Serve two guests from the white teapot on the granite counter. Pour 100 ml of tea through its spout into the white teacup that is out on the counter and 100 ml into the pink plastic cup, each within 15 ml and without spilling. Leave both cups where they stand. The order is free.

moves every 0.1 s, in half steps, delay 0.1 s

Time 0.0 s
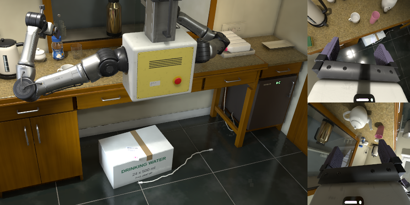C534 R514700755448576540489541409094e608704722 L375678670507567574599505486094e369709582

hold
B500500502
B500499508
B500498516
B500497524
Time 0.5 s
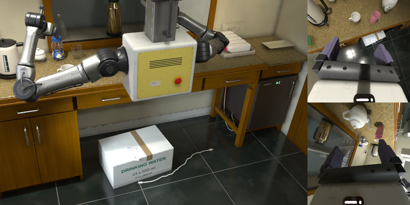C534 R512700755448576540490541409094e608704723 L374678668506567574599505488094e369709581

B500496531
B500495539
B500495546
B499494553
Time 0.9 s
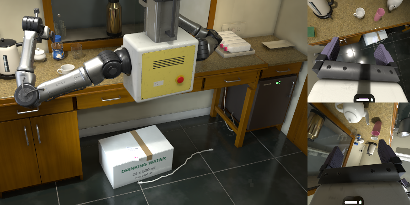C534 R500700755444576534499541409094e599704731 L371678655498567574600505498094e374709569

B499493560
B499491565
B498491570
B497490574
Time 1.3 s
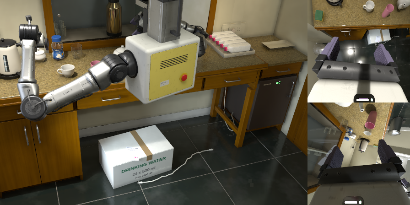C534 R478700751439576524516541410094e580704745 L369678629485567573599505516094e386709546

B496490578
B495490581
B495489583
B495489585
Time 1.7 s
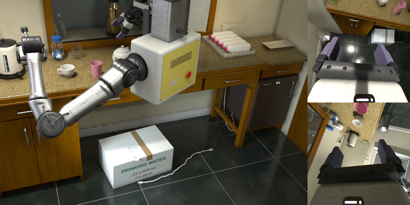C534 R452700738435576509536541416094e553704756 L374678595469567568592505538094e409709519

B494490585
B493490585
B492491584
B492492583
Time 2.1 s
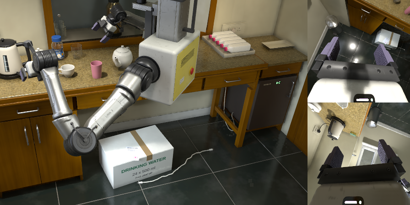C534 R428700718435576492556541428094e522704761 L389678560453567558580505560094e442709496

B492492581
B492493578
B492494574
B492495569
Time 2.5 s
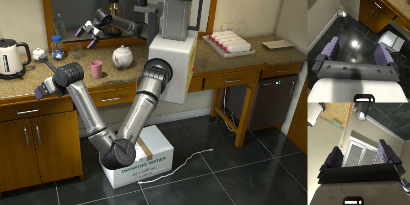C534 R412700693439576477571541443094e492704757 L410678530441567545564505577094e478709480

B493496564
B494497558
B494498552
B495498545
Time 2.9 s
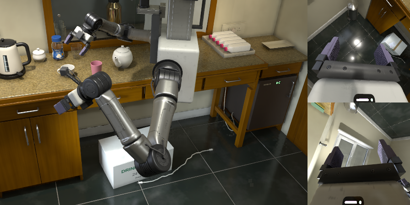C534 R403700671444576467581541457094e470704748 L432678510433567533548505587094e508709473

B496498538
B497499531
B497499523
B498499515
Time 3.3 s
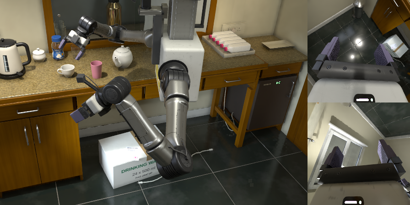C534 R400700657448576461585541466094e457704740 L446678500430567526539505592094e528709472

B499500507
hold
hold
hold
